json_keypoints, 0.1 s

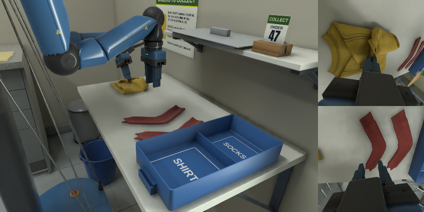R 425 -154 973, 0 1 -100, 13 -99 -1, 39. L 457 209 872, 5 -52 -85, 10 -84 53, 4. Base. Camera 73 -860 1257, 43 79 -44, 88 -47 1
{"right": {"points": [425.8, -154.9, 1093.2, 421.7, -124.9, 973.4, 429.1, -183.4, 973.0]}, "left": {"points": [451.3, 272.2, 973.8, 458.7, 199.0, 878.2, 456.2, 219.5, 865.4]}, "base": [0.0, 0.0, 0.000]}

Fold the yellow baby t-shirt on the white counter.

{"left": {"points": [452.0, 280.8, 966.2, 459.3, 206.8, 871.5, 457.3, 223.4, 860.5]}, "base": [-0.1, -0.1, 0.000]}
